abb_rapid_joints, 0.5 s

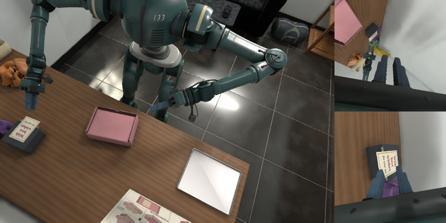R joints 15 76 -45 99 -163 6 147, 520 -399 130, 84 24 -48, 47 9 88, 26. L joints 85 86 -101 135 -55 7 -114, 411 160 325, 55 -79 -27, 47 3 88, 13. Torso joints 432. Base. Camera 770 268 974, -49 -7 -87, -33 94 11
T_ROB_R: MoveAbsJ [15.3,75.7,-44.8,98.9,-162.6,5.7,147.5], vmax, fine, tool0;
T_ROB_R: g_MoveTo 25.5;
T_ROB_L: MoveAbsJ [85.3,85.8,-101.0,134.6,-54.6,6.8,-114.3], vmax, fine, tool0;
T_ROB_L: g_MoveTo 13.5;
Set_torso [432.4];
Set_base [0.0,0.0,0.0];

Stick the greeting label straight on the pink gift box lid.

T_ROB_R: MoveAbsJ [-6.4,53.1,-15.4,85.5,-165.3,-13.7,127.8], vmax, fine, tool0;
T_ROB_R: g_MoveTo 24.5;
T_ROB_L: MoveAbsJ [85.3,85.8,-100.9,134.5,-54.4,6.8,-114.5], vmax, fine, tool0;
Set_base [-0.2,0.0,0.0];
